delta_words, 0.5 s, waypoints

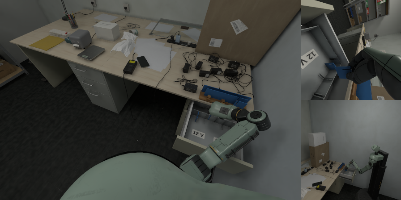R 391 665 429, 21 80 55, -90 -6 43, 0, tips 20 46 149, 30 65 150, 8 63 150, -13 52 68. Base. Head -18 52. Camera 858, 0 79 62, 100 0 0

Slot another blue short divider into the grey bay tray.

R right 10 down 54 away 28 ccw 4t501517494i499493498m499492496r500500500 B500500500
